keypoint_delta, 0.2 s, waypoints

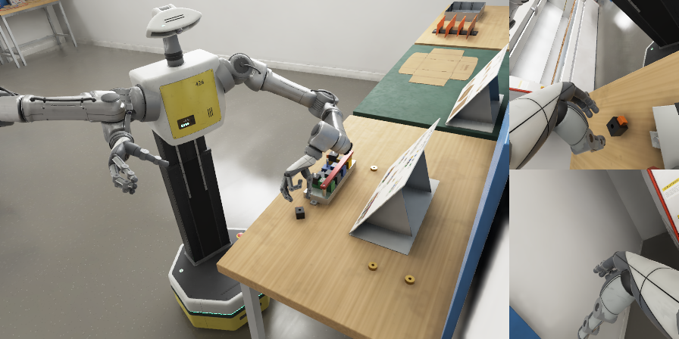R -322 508 760, 84 31 -45, -41 -17 -89, 104, tips 9 -10 133, 25 112 135, 7 113 135, -11 113 131. L 62 850 1022, 3 88 -47, 100 0 6, 45, tips 14 -20 134, 25 -82 136, 6 -81 136, -11 -43 71. Base. Camera 935, -6 57 82, 99 11 0

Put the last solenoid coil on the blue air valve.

R500500500 L499508499496500499505500499t500500500r500500500 B500500500
